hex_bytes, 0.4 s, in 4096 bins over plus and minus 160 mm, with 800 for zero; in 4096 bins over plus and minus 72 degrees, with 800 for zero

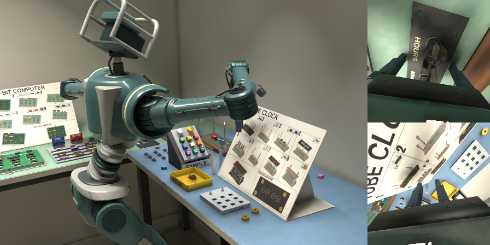R 174 505 1617, 0 100 0, -27 0 -96, 32. L -260 699 2173, -1 100 0, 88 1 47, 109. Base. Camera 1512, -2 28 96, 100 5 0

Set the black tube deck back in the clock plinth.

800800800800800800B6380080080080080080032B800800800
